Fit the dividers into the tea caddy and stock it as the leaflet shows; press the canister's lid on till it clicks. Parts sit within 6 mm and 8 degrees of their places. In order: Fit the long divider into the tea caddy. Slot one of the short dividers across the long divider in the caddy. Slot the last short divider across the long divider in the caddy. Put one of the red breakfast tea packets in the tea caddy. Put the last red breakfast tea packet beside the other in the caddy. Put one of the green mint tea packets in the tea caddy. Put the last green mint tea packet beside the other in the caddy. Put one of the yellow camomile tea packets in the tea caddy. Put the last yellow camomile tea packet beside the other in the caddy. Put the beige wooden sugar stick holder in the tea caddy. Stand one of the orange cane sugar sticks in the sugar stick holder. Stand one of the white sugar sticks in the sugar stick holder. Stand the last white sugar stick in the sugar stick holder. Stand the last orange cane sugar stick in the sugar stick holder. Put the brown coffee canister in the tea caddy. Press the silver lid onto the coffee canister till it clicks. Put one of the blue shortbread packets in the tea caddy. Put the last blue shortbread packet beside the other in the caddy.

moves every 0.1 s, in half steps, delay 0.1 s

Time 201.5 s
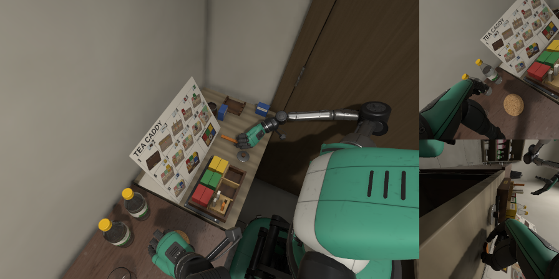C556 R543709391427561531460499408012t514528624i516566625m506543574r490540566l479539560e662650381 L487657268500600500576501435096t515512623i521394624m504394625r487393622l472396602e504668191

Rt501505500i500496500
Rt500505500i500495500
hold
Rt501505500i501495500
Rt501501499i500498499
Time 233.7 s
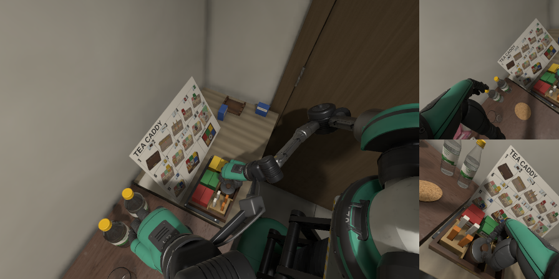C556 R526687329499600502410498543013t515527624i515565625m507545564r490542557l478542551e611648376 L487612268500600501576501435096t515512623i521394624m504394625r487393622l472396602e515619188

R506480577505500497500t500494500i500507500m499498508r500499507l501498505
R505490597507498497500m500499507l500500503e542452542
R502496605507498497500m500500505r500499504e543448538
R499498608507498497500r500500502l500500502
R499502606507498497500r500500502
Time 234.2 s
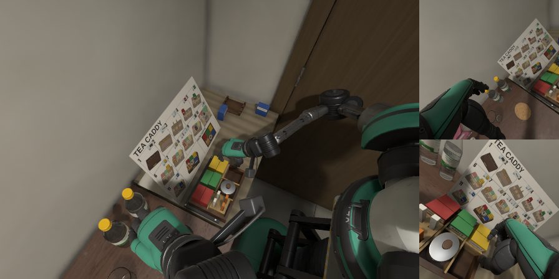C556 R527684352502600507409499542025t515519624i515574625m506543573r490540564l478540557e619638384 L487612268500600501576501435096t515512623i521394624m504394625r487393622l472396602e515619188

R499504606507498497500
R499504606507498497500l501500501
R499502608507500497500
R497502606507500497500
R497502606507498497500l500499501
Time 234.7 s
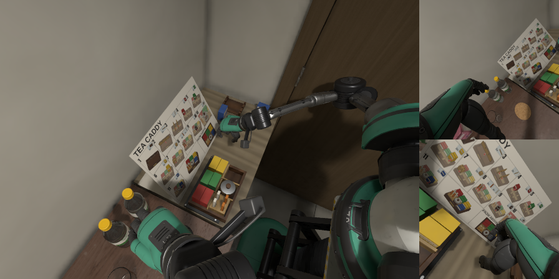C556 R527684378505599513409499540025t515519624i515574625m506543574r490541566l478540559e628628389 L487612268500600501576501435096t515512623i521394624m504394625r487393622l472396602e515619188

R497504606507498497500
R497504606507498497500
R497504606509498498500
R497504606509500498500e491490504
R498506604507500497500
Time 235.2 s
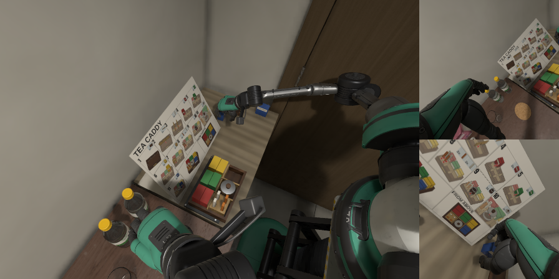C556 R526686410508598520408499539025t515519624i515574625m506543574r490540566l478539560e629625391 L487612268499600501576501435096t515512623i521394624m504394625r487393622l472396602e515619188

R500506596506498499500
R499510580504498499500
R502518549
R501522523502500500500
R503514507
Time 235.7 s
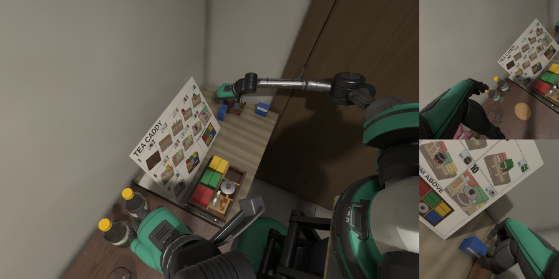C556 R526689431509597523407500538025t515519624i515574625m506543574r490540566l478539560e625625391 L487612268499600501576501435096t515512623i521394624m504394625r487393622l472396602e515619188

hold
R500500500
hold
hold
hold
R498512498
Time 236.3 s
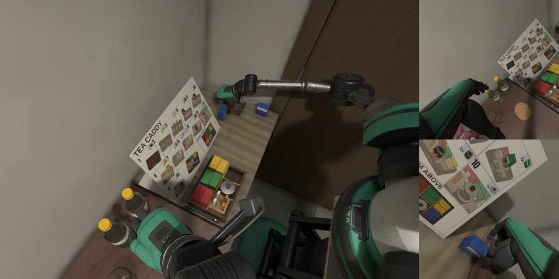C556 R526690431509597524407499538025t515519624i515574625m506543574r490540566l478539560e625625390 L487612268500600501576501435096t515512623i521394624m504394625r487393622l472396602e515619188

R497526495
R497532497
R498526500
R500514500
hold
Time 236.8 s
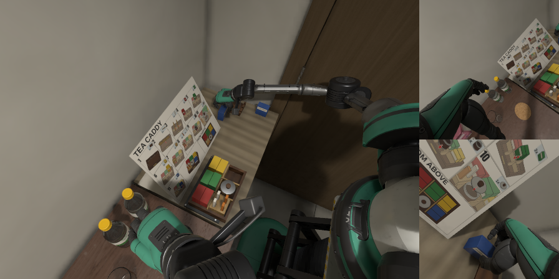C556 R525697431509597524407499538025t515519624i515574625m506543574r490540566l478539560e623628389 L487612268500600501576501435096t515512623i521394624m504394625r487393622l472396602e515619188

hold
Rt500502500i500498500
Rt500504500i500496500
Ri500496500
Rt500504500i500496500
Ri500496500
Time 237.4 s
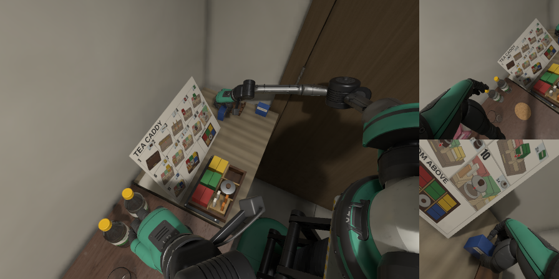C556 R526697431509597524407499538020t515522624i515571625m506543574r490540566l478539560e623628389 L487612268500600501576501435096t515512623i521394624m504394625r487393622l472396602e515619188

Rt500503500i500496500
Ri500496500
Rt500503500i499500500
Rt500502500i500497499
Rt500506499i501493498m500500497r500500497l501501498
R500498498t500506499i501491498
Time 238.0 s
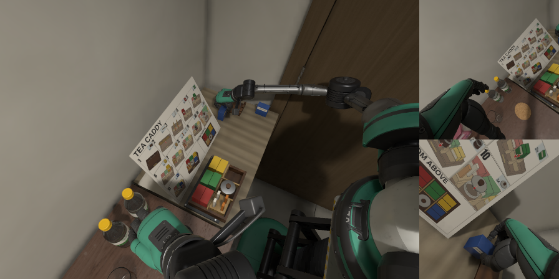C556 R526697431509597524407499538016t515525624i515569626m506543574r490540566l478539560e623628389 L487612268500600501576501435096t515512623i521394624m504394625r487393622l472396602e515619188

R508484492t500508498m500500497r500500497l501501497
R517468479500502500500m500500497r500500497
R519462451m500500497l500500498
R517464422i501492498m500500497r500500497l500500498
R513464403500502500500m500500497r500500497l500500498
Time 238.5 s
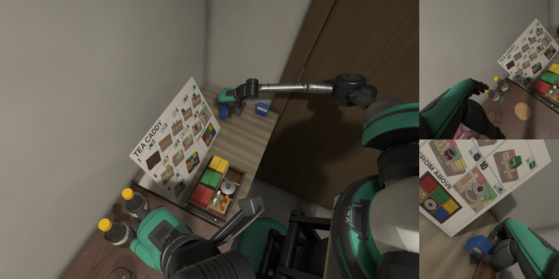C556 R528691426509597524408499539015t515525624i515567625m506543569r490541562l479540556e628625390 L487612268500600501576501435096t515512623i521394624m504394625r487393622l472396602e515619188

R510466396
R507468393498502500500m500500497r500501497l500501498
R505472393498502500500
R503472392e488504499
R503470390498502498500m500501498r500501498l500501498
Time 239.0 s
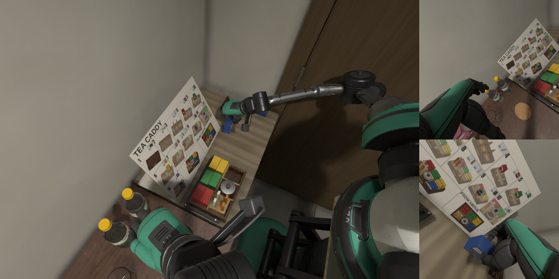C556 R531683398509597524408498540015t515525624i515567625m506543565r490541558l478541553e633623391 L487612268500600501576501435096t515512623i521394624m504394625r487393622l472396602e515619188

R503468392
R503472392498502500500
R503472392500502500500
R503474392500502500500
R507484391
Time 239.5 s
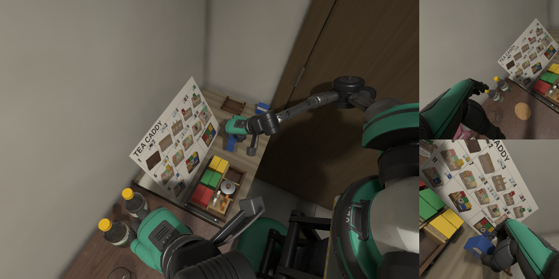C556 R532675369509597523409498542015t515525624i515567625m506544563r490542556l478542551e625629389 L487612268500600501576501435096t515512623i521394624m504394625r487393622l472396602e515619188

R513500394498502498500e444542474
R520522410e459538473
R521538431e479536475
R518540457500500500500e494526482
R511532478
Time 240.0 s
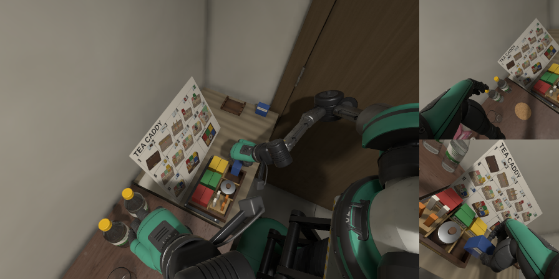C556 R536677344510597523410499543015t515525624i515567625m506544563r490542556l478542551e614640382 L487612268500600501576501435096t515512623i521394624m504394625r487393622l472396602e515619188

R504516491
hold
hold
R502500500
hold
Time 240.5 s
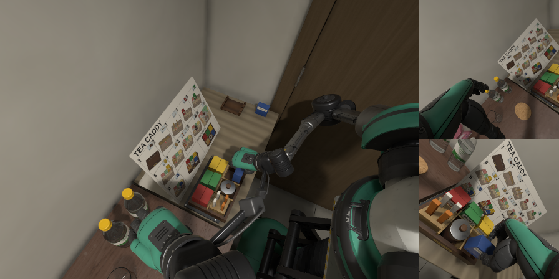C556 R537682340510597522410499543015t515525624i515567625m506544563r490542556l478542551e614642381 L487612268500600501576501435096t515512623i521394624m504394625r487393622l472396602e515619188

hold
hold
R500508502
R502518502
R500522502500502498500
R498520502
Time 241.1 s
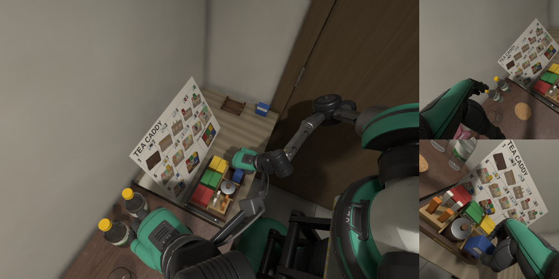C556 R537684341510597522410499543015t515525624i515567625m506544563r490542556l478542551e615642381 L487612268500600501576501435096t515512623i521394624m504394625r487393622l472396602e515619188

R496520499
R498520500
R502524500
R504528499
R502528498500500502500
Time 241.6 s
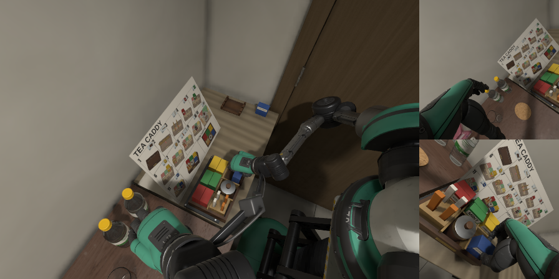C556 R537690341511597523410500544015t515525624i515567625m506544563r490542556l478542551e615644380 L487612268500600501576501435096t515512623i521394624m504394625r487393622l472396602e515619188

R500524500
R500514500
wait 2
Rt501506499i501495499r500501500
Rt500502500i500498500
Rt500499500i500501500r500499500
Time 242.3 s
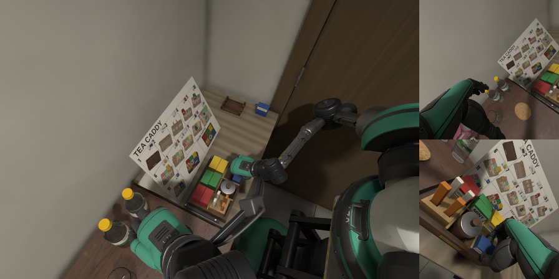C556 R537695341510597522410499544016t515525624i515567625m506544563r490543556l478542551e617645379 L487612268500600501576501435096t515512623i521394624m504394625r487393622l472396602e515619188

Rt500499500i500501500r500499500
Rt500498500i500502500
Rt500498500
hold
Ri500502500m500499503r500499502l500499502
R502496500t500498500i500503500m500500506r500499506l501498503
R502484509t500493500i500509500m500500506l501498506
R503472523t500487500i500513500m500500506l500499503
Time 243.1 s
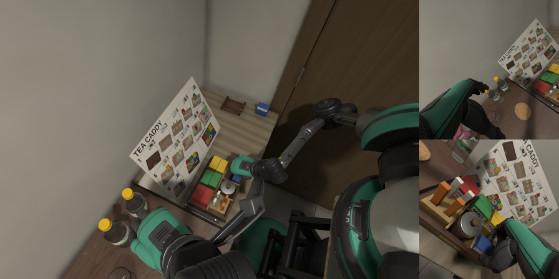C556 R537694341510597522410499544021t515522624i515571625m506544566r491541558l478541553e617645379 L487612268500600501576501435096t515512623i521394624m504394625r487393622l472396602e515619188

R511472552t500485500i500515500m500500505r500500502
R524480579502500502500m500500504r500500502l500500502e555442541
R533488595
R540492601501500504500r500500502
R542496601503498505500m500500501r500500502l500500502
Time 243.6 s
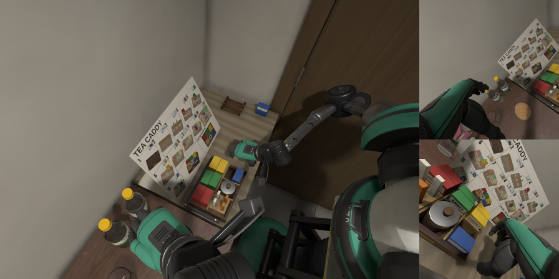C556 R542689357509597523410498544045t515506624i515588625m506544573r490540563l478540557e628633387 L487612268500600501576501435096t515512623i521394624m504394625r487393622l472396602e515619188

R542498601503498505500
R542498601503500505500r500500502
R542498601503500505500l501499501
R543498602501500504500
R543498602501500504500
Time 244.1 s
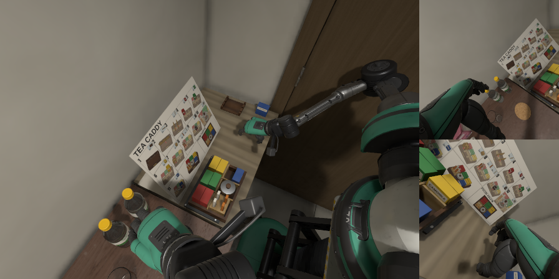C556 R552688381505597526410493543046t515505624i515588625m506544574r490540566l478540559e647611391 L487612268500600501576501435096t515512623i521394624m504394625r487393622l472396602e515619188

R543498602503500505500
R544500600503498505500
R546500600503498505500
R546498600503500505500
R546498600503500505500
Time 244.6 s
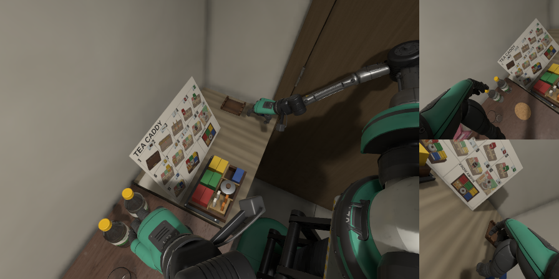C556 R565688412500596528410488541046t515505624i515588625m506544574r491540566l479539560e655594388 L487612268500600501576501435096t515512623i521394624m504394625r487393622l472396602e515619188

R545500596503500505500
R543504587503500505500
R539508574503500505500
R528516549
R514520521502498502500
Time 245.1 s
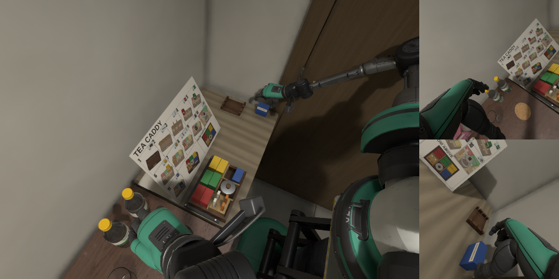C556 R576689436496595530410484541046t515505624i515588625m506544574r491540566l479539560e658591387 L487612268500600501576501435096t515512623i521394624m504394625r487393622l472396602e515619188

R505514507
hold
hold
hold
hold
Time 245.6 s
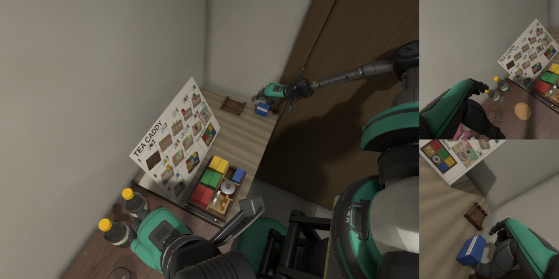C556 R578692439495595530410483540046t515505624i515588625m506544574r491540566l479539560e658593387 L487612268500600501576501435096t515512623i521394624m504394625r487393622l472396602e515619188

R501514496500502500500
R501526494
R501528494
R500524498
R500514500
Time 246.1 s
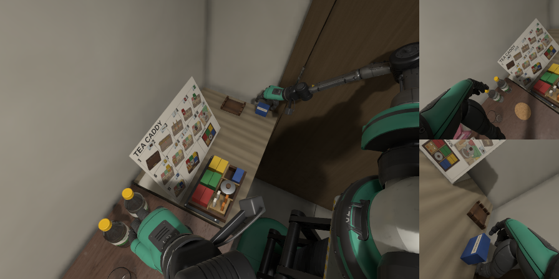C556 R578696438495595530410483541046t515505624i515588625m506544574r491540566l479539560e657596387 L487612268500600501576501435096t515512623i521394624m504394625r487393622l472396602e515619188

R500504500
hold
Rt500503500i500497500
Rt500506500i500495500
Ri500495500
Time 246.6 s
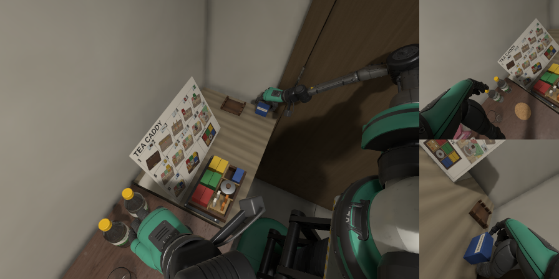C556 R578698438495595530410483541045t515506624i515588625m506544574r491540566l479539560e657597388 L487612268500600501576501435096t515512623i521394624m504394625r487393622l472396602e515619188

Rt500505500i500495500
Rt500505500i500495500
Rt500499500i500499500
Rt500504500i500496500m500500499r500500499l500500499
Rt501508500i501492500m500500497r500500497l500500497
R500498498l501500497
R500488492500494500500t501510499i501491499m500500497r500500497
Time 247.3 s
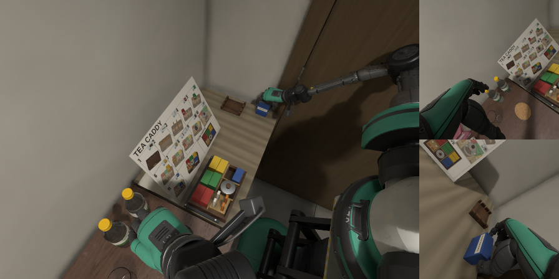C556 R578698438495595530410483541037t515511624i515582625m506544573r491540565l479539559e657597388 L487612268500600501576501435096t515512623i521394624m504394625r487393622l472396602e515619188

R498478481500488500500m500500497r499500497l501501497
R490476463500480500500i500491499m500500497
R478478442498470500500m500500497r500500497
R470482430500464500500m500500497r500500497l500500498
R463484424500462500500
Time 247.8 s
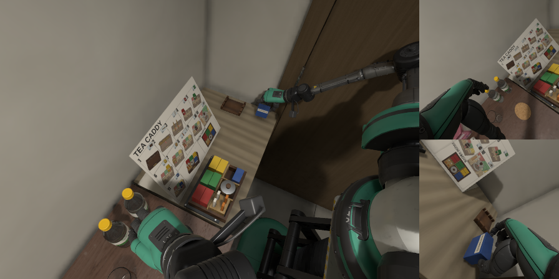C556 R576694430491595529405483527036t515512624i515581625m506544568r490540561l479540555e659594386 L487612268500600501576501435096t515512623i521394624m504394625r487393622l472396602e515619188

R460484422500462500500m500500497r500501497l500500498
R460486420498462500500
R460486420498462500500m500500497l500501498
R458484419498462500500
R458482419500464500500t500509500m500501498r499501499
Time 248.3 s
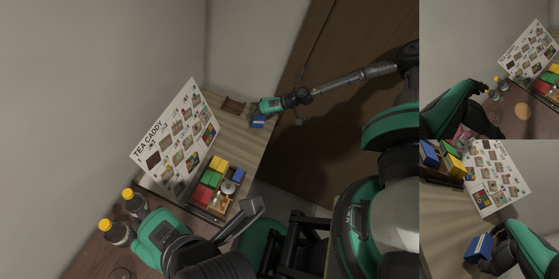C556 R566690411483595525402483496036t515512624i515581625m506544565r490541558l479540552e658591386 L487612268500600501576501435096t515512623i521394624m504394625r487393622l472396602e515619188

R458482421500464500500
R456480421498462502500l500501499
R456478419498462502500r500501499
R456476419500462500500
R458476419500462500500
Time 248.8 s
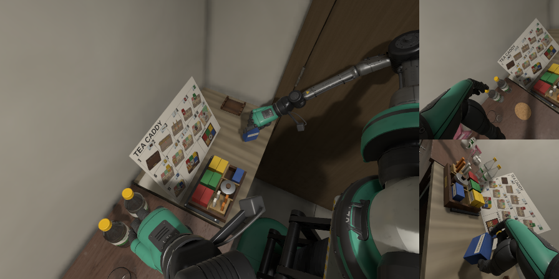C556 R554685387475595517410483459036t515512625i515581625m506545562r490542556l478541551e650588389 L487612268499600501576501435096t515512623i521394624m504394625r487393622l472396602e515619188

R457474417500462500500
R456472419500462502500
R456474419498462502500
R456474421498464500500
R455478423500464500500
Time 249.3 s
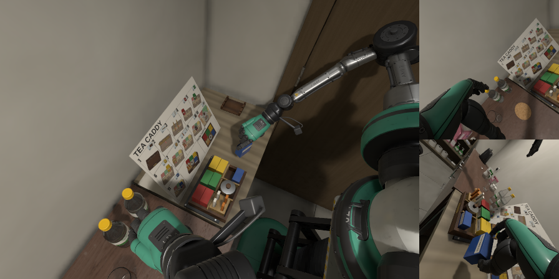C556 R542678364471595507431484430036t515512625i515581625m506545562r490542556l478542550e636584392 L487612268499600501576501435096t515512623i521394624m504394625r487393622l472396602e515619188

R456482427500462502500
R459496442498466502500
R466510460498472502500
R476520478500480502500
R485522493500488502500
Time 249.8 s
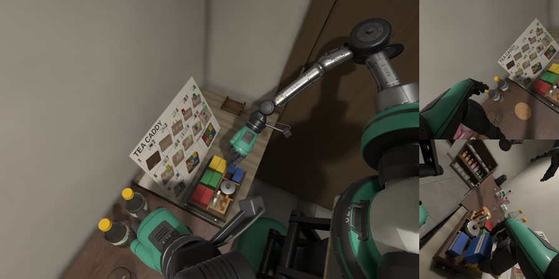C556 R531677346471596497456484412036t515512625i515581625m506545562r490542556l478542550e617584393 L487612268499600501576501435096t515512623i521394624m504394625r487393622l472396602e515619188

R494514499
hold
hold
hold
hold
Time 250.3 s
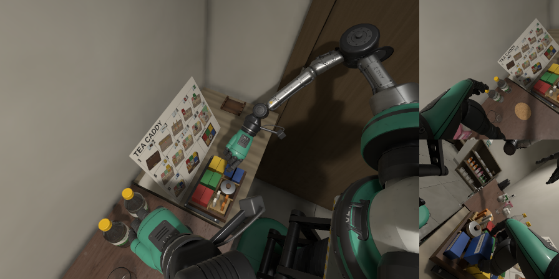C556 R530680345470595495461483409036t515512625i515581625m506545562r490542556l478542550e614587393 L487612268499600501576501435096t515512623i521394624m504394625r487393622l472396602e515619188

R502506502500498498500
R503514503501496496500
R504520501501498496500
R504522501t499509499r500501500
R502524500e490508500
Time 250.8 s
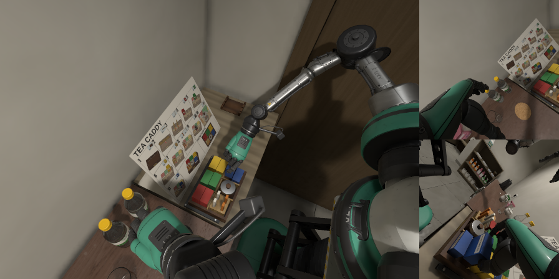C556 R530683345472596495462485409036t515512625i515581625m506545562r490542556l478542550e612588393 L487612268500600501576501435096t515512623i521394624m504394625r487393622l472396602e515619188

R502522498e484502497
R500522498e479502495
R498524498e479504495
R498524500e473496492
R502530500e469496491
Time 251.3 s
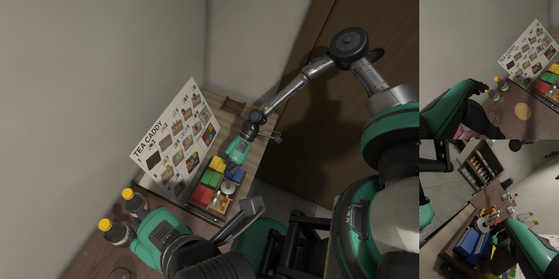C556 R530689345472596495462485409036t514512624i515581625m506545562r490543556l478542550e608589392 L487612268499600501576501435096t515512623i521394624m504394625r487393622l472396602e515619188

R502528502e464494488
R500524502
R500518502502500500500
hold
hold
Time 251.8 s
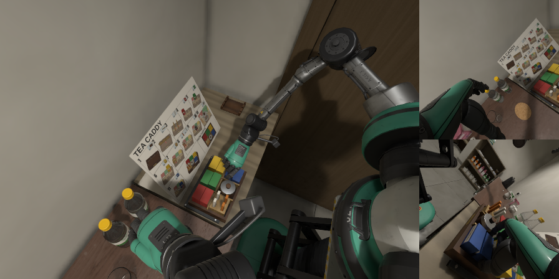C556 R530696345472596496462485409036t514512624i515581625m506545562r490543556l478542550e599588389 L487612268499600501576501435096t515512623i521394624m504394625r487393622l472396602e516618188

hold
Rt501505500i501496500
Rt500499500i500499500
Ri500501500
Rt500498500i500502500
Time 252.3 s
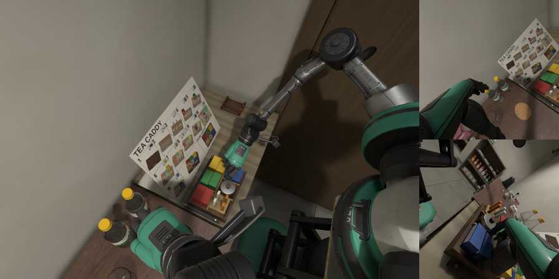C556 R530696345472596496462485409038t514511624i515582625m506545562r490543556l478542550e599588389 L487612268499600501576501435096t515512623i521394624m504394625r487393622l472396602e516618188

Rt500498500i500502500
Rt500498500i500502500
hold
Ri500501500m500499504r500499502l500500502
R500490500m500498507r500500504l500499503
R500474500m500499508r500499504l501498506
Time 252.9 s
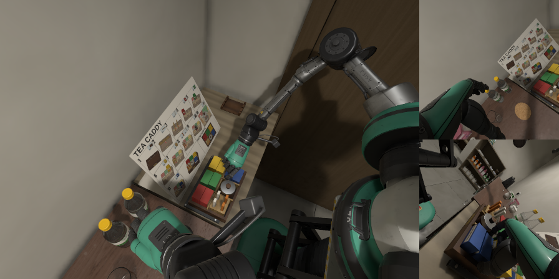C556 R530696345472596496462485409041t514508624i515584625m506545563r490543556l478542551e599588389 L487612268500600501576501435096t515512623i521394624m504394625r487393622l472396602e516618188

R502454500t501500500m500500506r500497504l500499503
R504438501m500500505r500497504l501498503
R514430501r500499504l501499503
R532428505r500501504
R549430509r500500502
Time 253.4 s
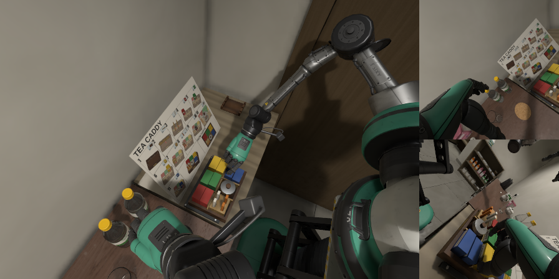C556 R532683346472596496462485409041t515508624i515585625m506543573r490540563l479539557e603577388 L487612268500600501576501435096t515512623i521394624m504394625r487393622l472396602e516618188

R563432510r500500502l500500501
R567440511l500500501
R559448509
R546460506
R530474504
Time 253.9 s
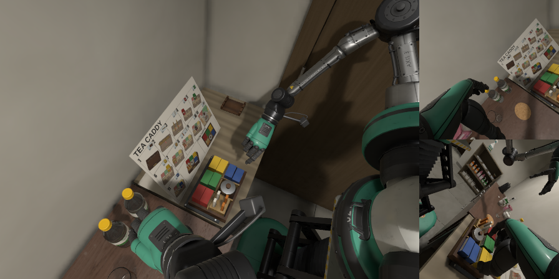C556 R547666348471596496462485409041t515508624i515585625m506543574r490540566l479539559e622561384 L488612268500600501576501435096t515512623i521394624m504394625r487393622l472396602e516618188

R518486504
hold
hold
R500500500500502500500
hold
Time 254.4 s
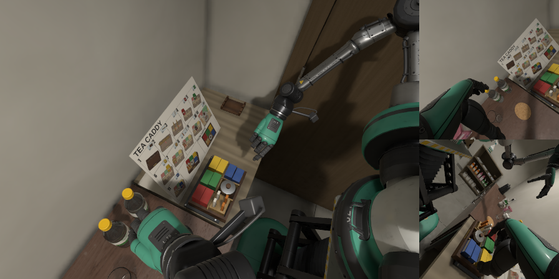C556 R552662349472596496462485409041t515508624i515585625m506543574r490540566l479539559e627557382 L487612268500600501576501435096t515512623i521394624m504394625r487393622l472396602e516618188

R500500500500500500500
hold
hold
hold
hold
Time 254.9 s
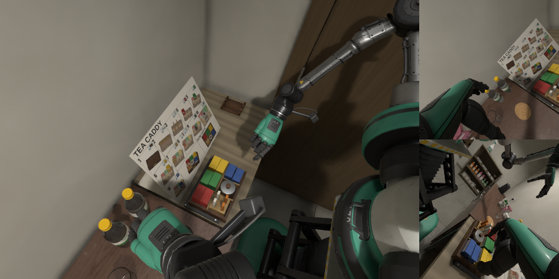C556 R551662349472596496461485409041t515508624i515585625m506543574r490540566l479539559e627557382 L487612268499600501576501435096t515512623i521394624m504394625r487393622l472396602e516618188

hold
R500498500
hold
hold
hold
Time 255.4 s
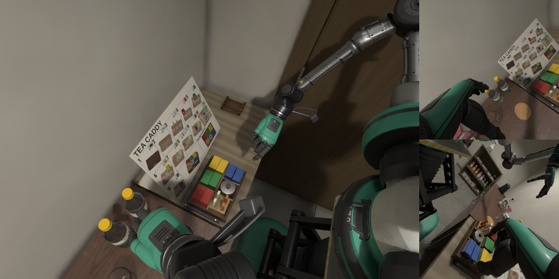C556 R551662349472596496461485409041t515508624i515585625m506543574r490540566l479539559e627557382 L487612268499600501576501435096t515512623i521394624m504394625r487393622l472396602e516618188

done
